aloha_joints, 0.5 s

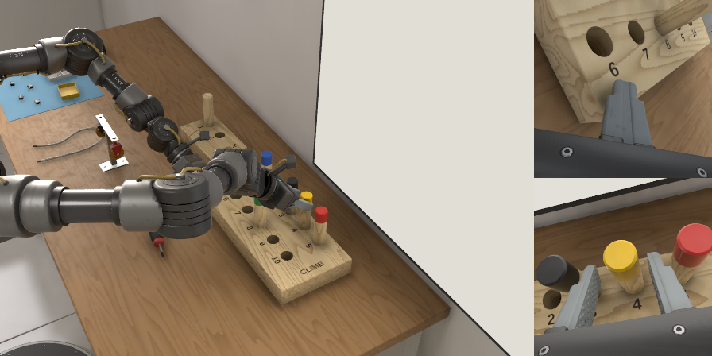R joints 98 42 -116 88 -35 -29 -49, 740 -337 146, 75 -2 -66, -3 -100 0, 46. L joints 86 7 -123 79 2 -2 -46, 613 -123 67, 29 -80 -53, -61 -58 54, 0. Torso joints 757. Base. Camera 42 -1280 1182, 41 65 -64, 84 -54 0
[1.496, 0.120, -2.154, 1.373, 0.033, -0.033, -0.809, 0.00, 1.713, 0.727, -2.022, 1.541, -0.608, -0.499, -0.857, 0.42, 0.757, 0.000, 0.000, 0.000]

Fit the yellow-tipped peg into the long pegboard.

[1.487, 0.108, -2.159, 1.351, 0.022, -0.021, -0.805, 0.00, 1.658, 0.679, -2.026, 1.416, -0.543, -0.451, -0.909, 0.42, 0.757, 0.000, 0.000, 0.000]
